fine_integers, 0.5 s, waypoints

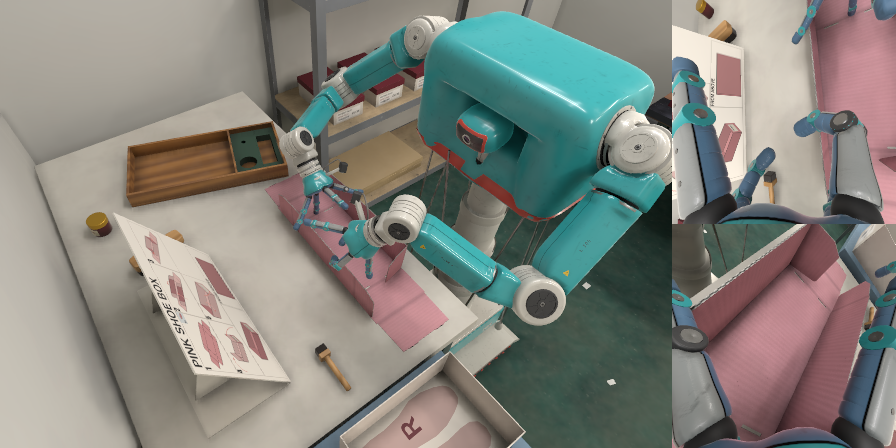R 386 -191 69, -2 72 -69, 100 0 -3, 126, tips 0 -105 99, 104 0 100, 0 105 99, -105 0 99. L 488 -31 163, 35 -54 -77, -84 -55 1, 32, tips 0 23 111, 97 0 108, 0 -23 111, -95 0 110. Base. Camera 829 448 927, -38 -54 -75, -81 58 0
38632,-19057,6939,-17449,-17245,-7176,12610,0,-10508,9872,10392,0,10037,0,10486,9911,-10498,0,9892,48836,-3066,16273,23629,-12694,8453,3173,0,2255,11129,9677,0,10805,0,-2258,11080,-9485,0,10982,0,0,0

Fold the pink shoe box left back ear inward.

38673,-19004,6727,-17315,-17212,-7240,12610,0,-10646,9672,10500,0,9877,0,10984,9013,-10987,0,9007,52878,91,12181,25032,-10611,8996,3200,0,2297,11070,9573,0,10850,0,-2189,11129,-9704,0,10765,13,-1,1
